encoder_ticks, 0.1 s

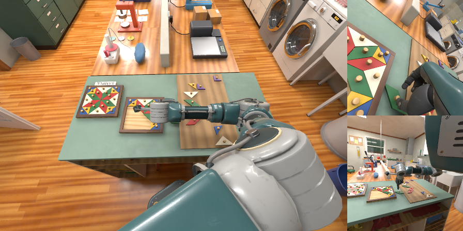R joints 25 45 -57 118 7 -102 95, 435 -207 68, -4 -8 -100, 74 -67 2, 11, tips 15 28 124, 15 65 126, 6 44 75, -10 40 65, -22 39 59. Torso joints 851. Base. Head -32 60. Camera 109 -39 695, 42 -26 -87, -52 -85 0
2329,2564,1403,3391,2129,890,3125,11,15,28,124,15,65,126,6,44,75,-10,40,65,-22,39,59,851,0,0,2048,1689,2734

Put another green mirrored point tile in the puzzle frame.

2319,2579,1399,3399,2121,898,3126,11,15,28,124,15,65,126,6,44,74,-10,40,65,-21,39,59,851,0,0,2048,1689,2734
